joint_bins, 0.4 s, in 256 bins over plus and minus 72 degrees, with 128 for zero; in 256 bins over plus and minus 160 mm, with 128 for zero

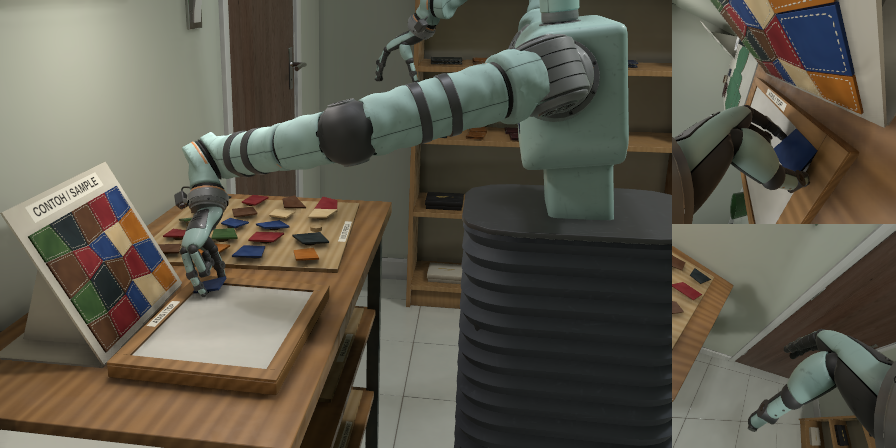R joints 32 142 -25 140 102 -51 90, 361 -377 274, 0 0 -100, 91 -42 0, 81, tips 13 -10 103, 18 89 104, 3 90 105. L joints 74 42 -74 57 105 -131 154, 561 338 34, -31 1 -95, -13 -99 3, 33, tips 12 -7 104, 12 -69 105, 5 -37 54. Torso joints 250. Base. Camera 146 1393 486, 19 -93 -30, -98 -20 0

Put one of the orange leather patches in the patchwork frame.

128 128 128 128 128 128 128 255 128 128 128 128 128 128 128 128 128 128 128 128 128 128 128 128 148 129 134 128 128 121 128 128 128 133 128 128 128 128
